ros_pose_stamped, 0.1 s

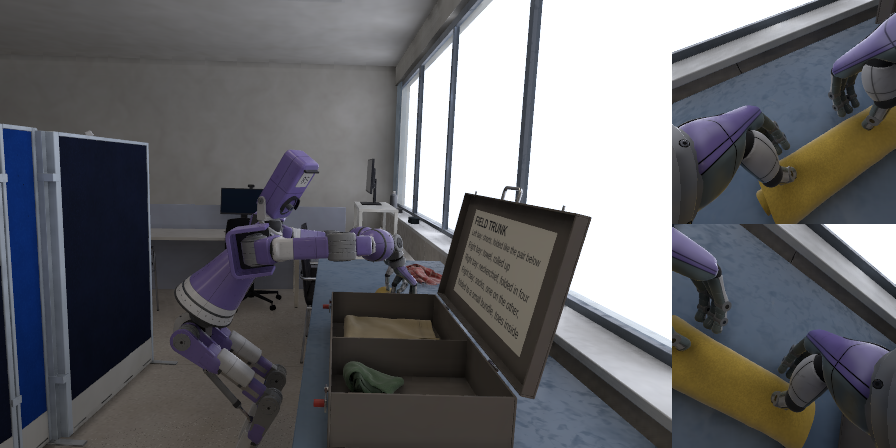R 620 -67 52, -28 4 -96, 96 0 -28, 30, tips 15 24 124, 21 69 125, 4 69 125, -13 70 121. L 618 71 53, -22 -28 -93, -97 13 19, 28, tips 15 -25 124, 21 -68 125, 4 -68 125, -13 -69 122. Base. Camera 323 -1717 543, 3 99 -12, 100 -2 3
right_pose: {position: {x: 0.6199, y: -0.0670, z: 0.0518}, orientation: {x: -0.700, y: -0.700, z: 0.088, w: 0.113}}
right_gripper: {position: 0.0295}
right_thumb: {thumb_x: 0.0150, thumb_y: 0.0243, thumb_z: 0.1242}
right_index: {index_x: 0.0212, index_y: 0.0689, index_z: 0.1253}
right_middle: {middle_x: 0.0042, middle_y: 0.0688, middle_z: 0.1252}
right_ring: {ring_x: -0.0129, ring_y: 0.0698, ring_z: 0.1214}
left_pose: {position: {x: 0.6177, y: 0.0711, z: 0.0527}, orientation: {x: 0.659, y: -0.730, z: 0.028, w: 0.179}}
left_gripper: {position: 0.0283}
left_thumb: {thumb_x: 0.0145, thumb_y: -0.0250, thumb_z: 0.1245}
left_index: {index_x: 0.0211, index_y: -0.0683, index_z: 0.1253}
left_middle: {middle_x: 0.0040, middle_y: -0.0684, middle_z: 0.1253}
left_ring: {ring_x: -0.0130, ring_y: -0.0687, ring_z: 0.1216}
base: {forward: 0.0000, left: 0.0000, turn_left: 0.000}

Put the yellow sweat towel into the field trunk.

right_pose: {position: {x: 0.6202, y: -0.0670, z: 0.0594}, orientation: {x: -0.703, y: -0.704, z: 0.059, w: 0.087}}
right_gripper: {position: 0.0335}
right_thumb: {thumb_x: 0.0148, thumb_y: 0.0227, thumb_z: 0.1243}
right_index: {index_x: 0.0212, index_y: 0.0710, index_z: 0.1253}
right_middle: {middle_x: 0.0043, middle_y: 0.0711, middle_z: 0.1253}
right_ring: {ring_x: -0.0129, ring_y: 0.0717, ring_z: 0.1214}
left_pose: {position: {x: 0.6189, y: 0.0712, z: 0.0595}, orientation: {x: 0.657, y: -0.737, z: 0.052, w: 0.149}}
left_gripper: {position: 0.0324}
left_thumb: {thumb_x: 0.0146, thumb_y: -0.0235, thumb_z: 0.1245}
left_index: {index_x: 0.0211, index_y: -0.0713, index_z: 0.1253}
left_middle: {middle_x: 0.0040, middle_y: -0.0714, middle_z: 0.1253}
left_ring: {ring_x: -0.0130, ring_y: -0.0710, ring_z: 0.1216}
base: {forward: -0.0001, left: 0.0000, turn_left: 0.000}
